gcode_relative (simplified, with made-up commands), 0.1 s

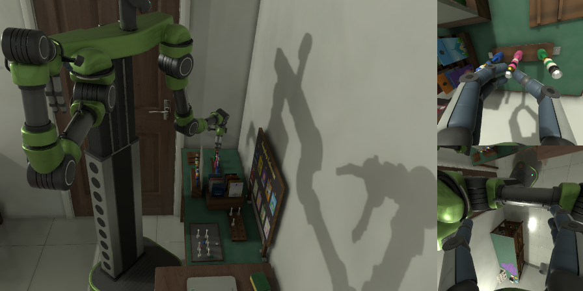R 188 -403 1703, -23 36 -90, 56 -71 -42, 126, tips 0 -75 146, 12 74 147, -12 74 147. L 88 662 890, 11 -22 -97, -45 86 -24, 8, tips 0 13 145, 12 -13 146, -12 -11 146. Base. Camera 1021 -940 2165, -42 71 -56, 83 55 9

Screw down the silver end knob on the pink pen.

T2 G91 G1 X-0.8 Y-0.8 Z0.3 A0.0 B-0.1 C11.7 S18.4
